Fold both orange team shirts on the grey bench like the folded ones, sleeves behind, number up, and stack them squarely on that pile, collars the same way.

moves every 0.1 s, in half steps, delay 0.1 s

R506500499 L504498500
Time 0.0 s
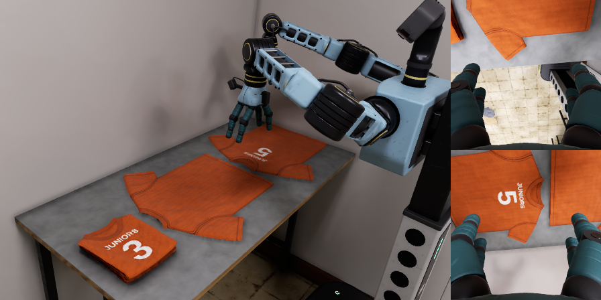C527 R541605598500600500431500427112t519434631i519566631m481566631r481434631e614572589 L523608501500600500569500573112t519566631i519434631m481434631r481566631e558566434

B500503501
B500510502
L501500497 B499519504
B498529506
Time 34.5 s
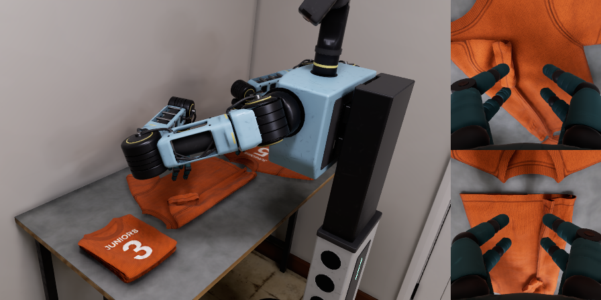C527 R518659573494600505579508439041t518471631i519529631m481529631r481471631e586594609 L471659522497600507466492594041t518529631i519471631m481471631r481529631e461603444

R530524478514500518500 L530524465521500508500
R528526479514500518500 L527526466521500508500
R526528480514500518500 L525528467521500508500
R524532480512500517500 L522532471518500507500
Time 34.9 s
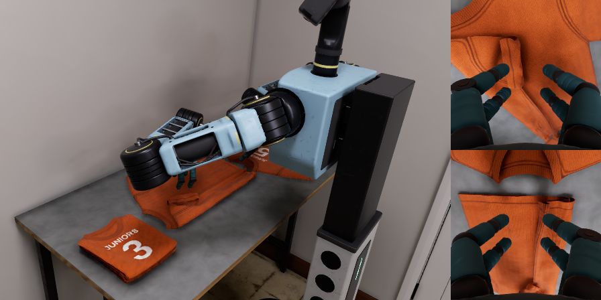C527 R522663570484598513578520440041t518471631i519529631m481529631r481471631e590596609 L475663517492598519466480592041t518529631i519471631m481471631r481529631e463604434

R523536483510500513500 L518536472516500506500
R523542483508500512500 L515544474513500505500
R519548485507500510500 L513548475512500503500
R518546487506500508500 L510546478510500502500
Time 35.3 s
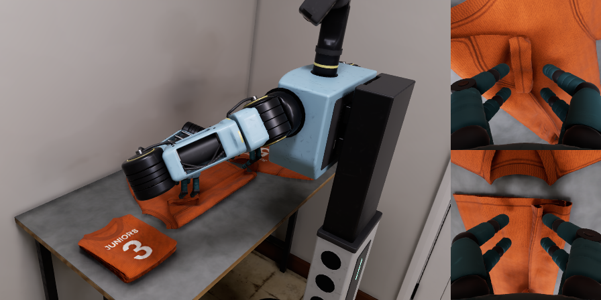C527 R525669568477596518576529442041t518471631i519529631m481529631r481471631e593599609 L478669513489596527467471590041t518529631i519471631m481471631r481529631e465604426

R513538490506500508500 L506538484510500502500
R505526498 L501524497
R495516504 L496514511
R484508514 L491506528
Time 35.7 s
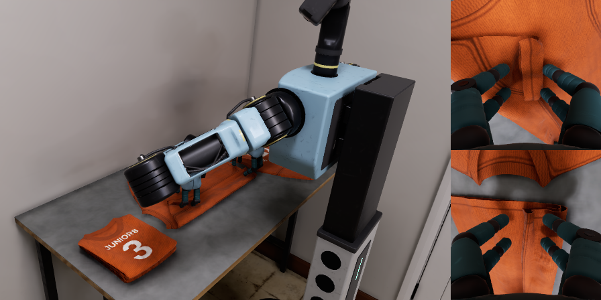C527 R527675567473594521574534442041t518471631i519529631m481529631r481471631e594603607 L478675511488594532467466588041t518529631i519471631m481471631r481529631e468605421

R476504520 L486504541
R471502524e484488503 L483502551
R469500525e483490501 L482500554
R469500523 L482498554
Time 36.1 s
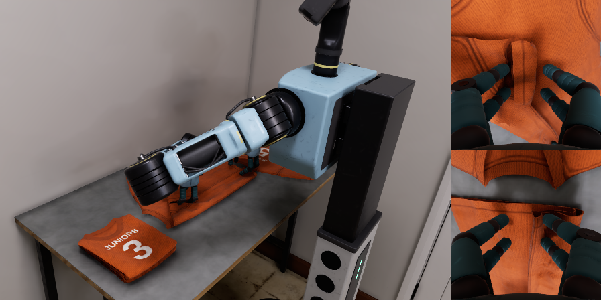C527 R523676570473594521574534442041t518471631i519529631m481529631r481471631e593603607 L476676518488594532467466588041t518529631i519471631m481471631r481529631e467608426

R470500522 L483498551
R472500521 L485500550
R474500520 L487500550
R474500520 L486500548
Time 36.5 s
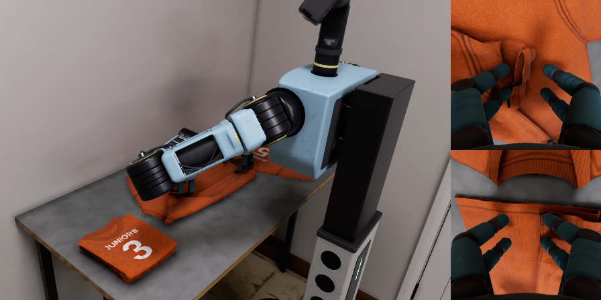C527 R518676574473594521574534442041t518471631i519529631m481529631r481471631e590602607 L473676526488594532467466588041t518529631i519471631m481471631r481529631e465610434

R474500520 L485500546
R476500520 L482500543
R476500520 L479500540
R476498520498500496500 L473496534497500499500
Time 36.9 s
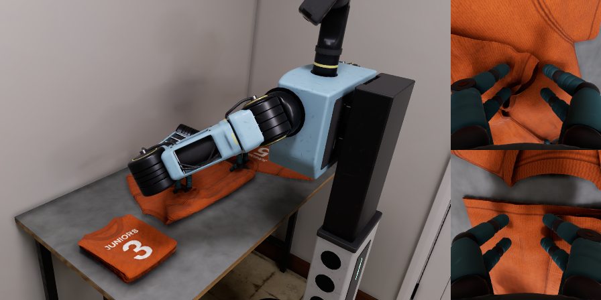C527 R514676577473594521574534443041t518471631i519529631m481529631r481471631e588602607 L470676534488594532467466588041t518529631i519471631m481471631r481529631e465612441

R474494520494500492500 L471492528492500497500
R474488520491500491500 L466484522489500496500
R474484520491500489500 L462480517488500497500
R474480520491500489500 L458476514488500497500e488478536
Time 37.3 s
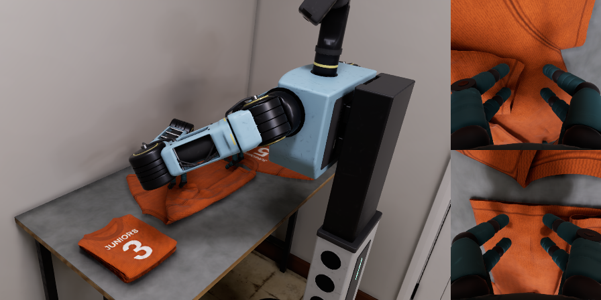C527 R510676580477596518576529442041t518471631i519529631m481529631r481471631e586601607 L465675538490595528467470589041t518529631i519471631m481471631r481529631e464612447

R474478520490498487500 L457472511486500498500
R474478520490498487500e473484499 L456472509485500496500
R475480522491500489500e472486497 L455476507485500496500
R477484521492500488500e470486496 L456482509487500495500
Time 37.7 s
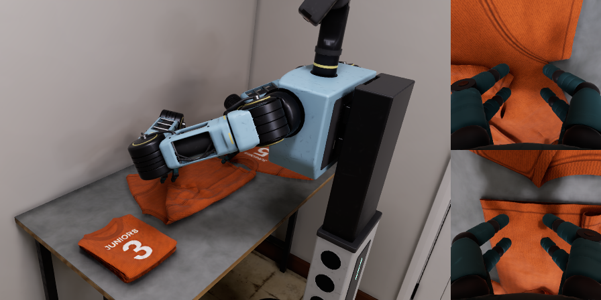C527 R505673584484598512578521441041t518471631i519529631m481529631r481471631e582599607 L458671540492598520466478592041t518529631i519471631m481471631r481529631e462608452

R478490519492500488500 L454486510488500497500
R480494518492500488500 L457494511488498497500
R481500515491500491500 L457500512488498497500
R481504515492500492500 L457506512487500495500
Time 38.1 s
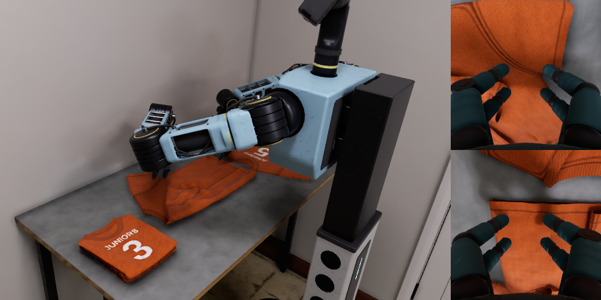C527 R502671587490599508579513440041t518471631i519529631m481529631r481471631e578597606 L451670542494599513466486593041t518529631i519471631m481471631r481529631e462606458

R482508514492500492500 L457510512489500494500
R482510514494500492500 L459516512489500494500
R484514514494500492500 L459520512489500496500
R486516513494500492500 L463522510490500498500
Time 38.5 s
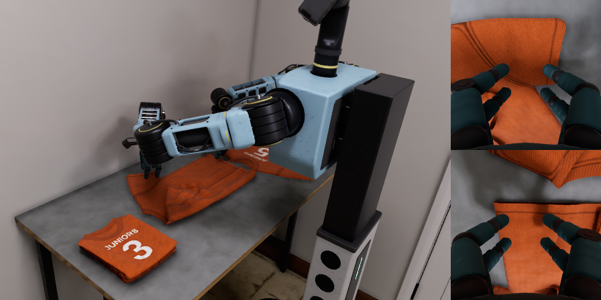C527 R499673589495600504579506439041t518471631i519529631m481529631r481471631e574598605 L444672544498600506465494594041t518529631i519471631m481471631r481529631e463605466

R488516512495500494500 L467522510492500497500
R491514509496500495500 L475518507493500499500
R494512505498500496500 L480514504495500498500
hold
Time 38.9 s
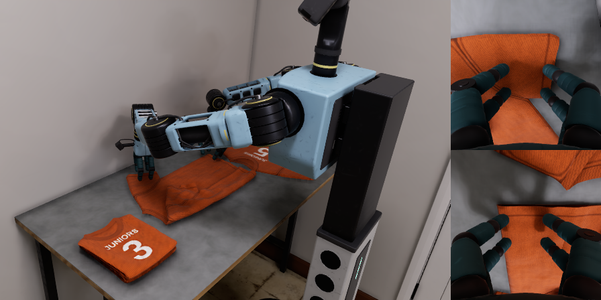C527 R496675591499600501579501439041t518471631i519529631m481529631r481471631e570599603 L438675546500600501465499594041t518529631i519471631m481471631r481529631e466605474

R500504500499500498500 L496504500
R502500499
hold
hold
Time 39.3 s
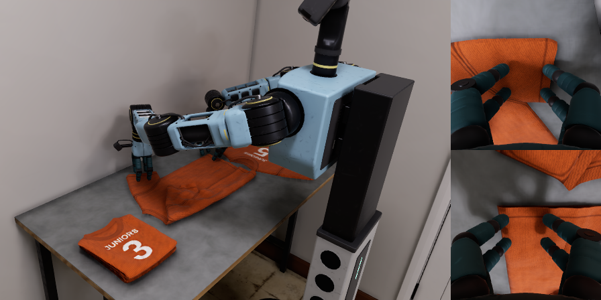C527 R496676592500600500579500439041t518471631i519529631m481529631r481471631e569600602 L437676546500600500465500594041t518529631i519471631m481471631r481529631e467605477

L504494489501496502500
L509488481503494503500
L516478467505488506500
L523472454509484509500
L530466440509480511500
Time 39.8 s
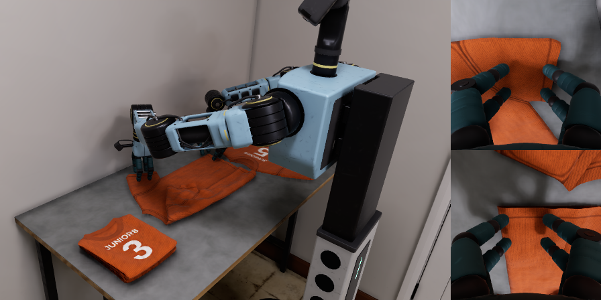C527 R496676592500600500579500439041t518471631i519529631m481529631r481471631e569600602 L438675544499600502463498593041t518529631i519471631m481471631r481529631e465605472

L538464433512476512500
L543468428512474512500
L547474429514474511500
L551484427514474511500
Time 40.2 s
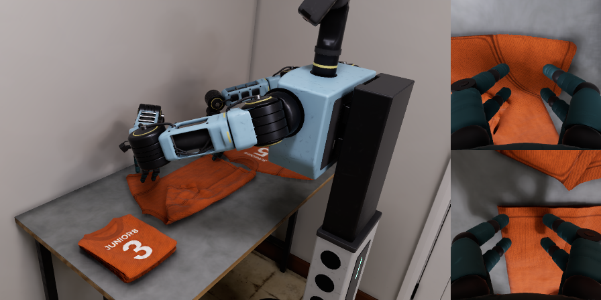C527 R496676592500600500579500439041t518471631i519529631m481529631r481471631e569600602 L443670534491599507452489587041t518529631i519471631m481471631r481529631e461605455

L553492428514476511500
L559498426513476510500
L561500425515476509500
L561500427515476509500
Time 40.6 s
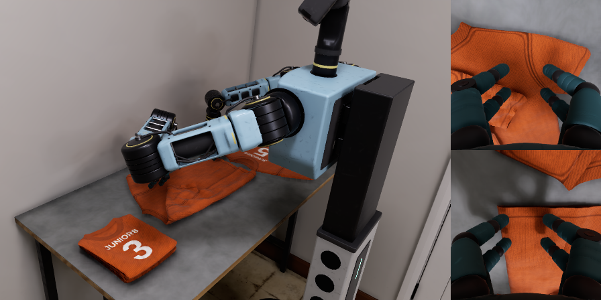C527 R496676592500600500579500439041t518471631i519529631m481529631r481471631e569600602 L451668523483598513442479579041t518529631i519471631m481471631r481529631e461604440

L561502431515478509500
L559506436513480510500
L554512445512484508500
L546526455508488503500
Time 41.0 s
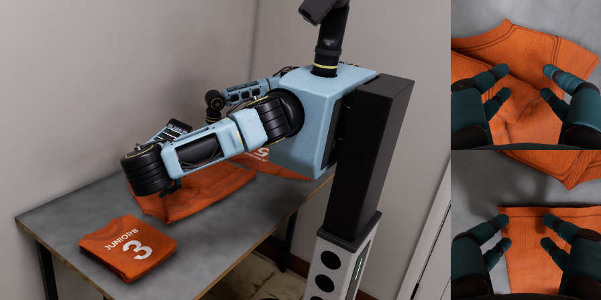C527 R496676592500600500579500439041t518471631i519529631m481529631r481471631e569600602 L460668512475595519434469569041t518529631i519471631m481471631r481529631e464603427

L535540467
L527544477
L520540482500500500500
L518526486
